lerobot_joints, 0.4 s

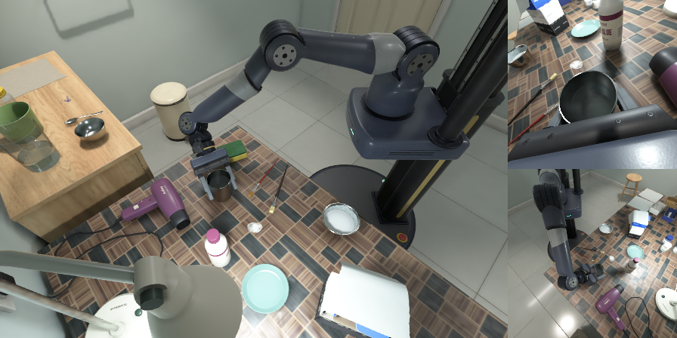R joints -11 85 39 51 84 52, 581 273 793, -41 71 -57, 87 50 0, 68. Torso joints 517. Camera 442 728 1470, 5 -62 -78, -100 -4 -4
{"j1.pos": -10.6, "j2.pos": 85.0, "j3.pos": 39.1, "j4.pos": 51.1, "j5.pos": 84.5, "j6.pos": 51.9, "grip.pos": 62, "t1.pos": 517.5}

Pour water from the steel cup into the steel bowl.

{"j1.pos": -11.6, "j2.pos": 81.1, "j3.pos": 43.7, "j4.pos": 49.3, "j5.pos": 84.0, "j6.pos": 50.9, "grip.pos": 48, "t1.pos": 517.6}
